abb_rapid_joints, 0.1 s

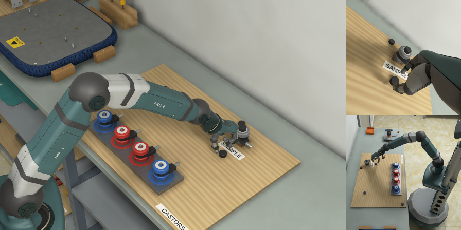R joints -11 34 94 16 0, 682 139 51, 0 0 -100, 98 19 0, 21, tips 15 22 125, 15 72 125, 6 43 75. Torso joints 478. Base. Camera 174 -992 1264, 22 72 -66, 96 -29 0
MoveAbsJ [-11.2,33.5,93.8,15.6,0.1], vmax, fine, tool0;
g_MoveTo 21.0;
Set_thumb [15.3,21.7,124.7];
Set_index [15.1,71.9,125.0];
Set_middle [6.2,43.4,74.7];
Set_torso [478.1];
Set_base [0.0,0.0,0.0];

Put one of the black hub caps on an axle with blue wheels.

MoveAbsJ [-11.2,33.6,94.1,15.1,0.1], vmax, fine, tool0;
Set_thumb [15.4,21.7,124.8];
Set_index [14.8,72.1,125.0];
Set_middle [6.2,43.9,74.0];
Set_base [0.2,0.0,0.0];
